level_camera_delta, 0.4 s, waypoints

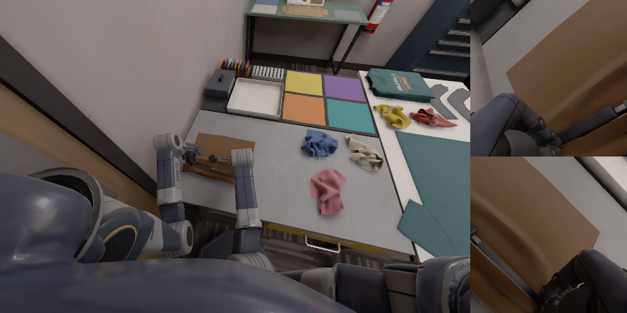R 14 666 322, -3 97 -25, 11 25 96, 0, tips 15 40 125, 22 51 126, 5 50 125, -12 47 122, -28 49 109. L -202 665 383, -6 97 -24, -20 -24 -95, 0, tips 15 -41 125, 21 -51 126, 2 -46 125, -12 -46 122, -28 -49 109. Base. Head 12 58. Camera 1462, 0 85 53, 100 0 0

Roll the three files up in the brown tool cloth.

R502500509503500500500t506539478i496478489m500489494r500501500l500500500 L502500509504500499500t505462478i497523489m503510495r500499500l500500500 B500500500 E500500
